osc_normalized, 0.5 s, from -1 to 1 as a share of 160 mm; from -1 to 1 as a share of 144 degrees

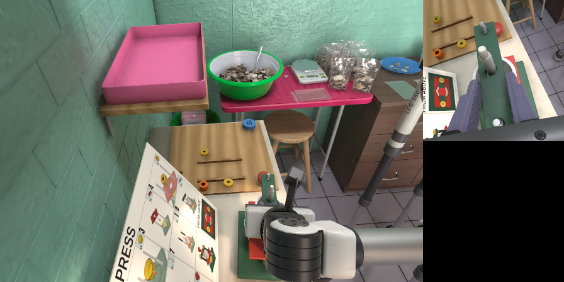R 743 131 190, -23 -71 -66, -95 31 -1, 29. Base. Camera 919 444 678, -15 -74 -65, -97 23 -5

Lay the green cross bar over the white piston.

[-0.002, -0.002, -0.009, 0.000, 0.000, 0.000, 0.27, 0.000, 0.000, 0.000]
